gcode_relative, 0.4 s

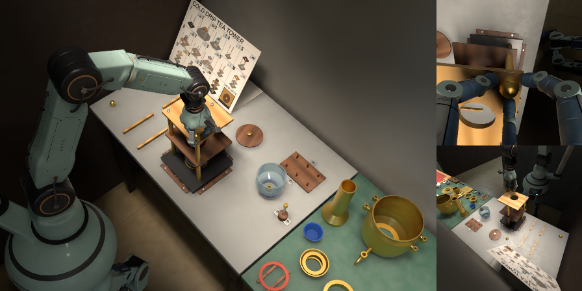R 377 -249 1032, 0 0 -100, -67 74 0, 34, tips 0 -25 147, 22 13 146, -22 13 147. Base. Camera -377 -677 2256, 51 24 -83, 43 -90 1

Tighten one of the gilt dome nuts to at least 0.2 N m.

G91 G1 X0.0 Y0.0 Z0.0 A0.1 B0.1 C-1.0 S29.3
M100 (thumb) 0.0 4.7 -0.1
M100 (index) -3.4 -2.3 0.1
M100 (middle) 3.7 -2.8 -0.1
